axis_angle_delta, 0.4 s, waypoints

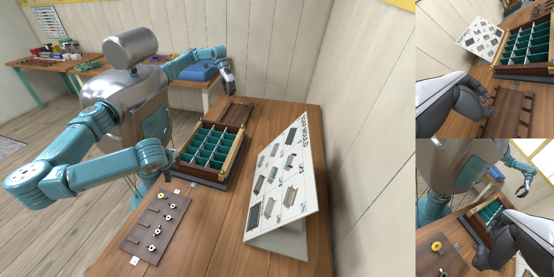R 403 -259 133, 2 1 -100, -18 98 0, 19, tips 17 23 106, 17 71 107, 6 43 74. L 425 335 170, 0 0 -100, -82 57 0, 18, tips 15 -30 124, 21 -63 126, 4 -63 125. Base. Camera 726 -631 660, -33 71 -63, 93 37 -7

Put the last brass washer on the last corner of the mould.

right position: -5.5 -3.6 -3.9; rotation: -0.02 0.04 1.00 11.2; gripper: 1.9; thumb: 0.0 0.0 0.0; index: 0.0 0.0 0.0; middle: 0.0 0.0 0.0
left position: 0.0 0.0 0.0; rotation: 0.95 0.29 0.09 0.1; gripper: 1.8; thumb: 0.0 0.0 0.0; index: 0.0 -0.1 0.0
base: 0.0 0.0 0.0
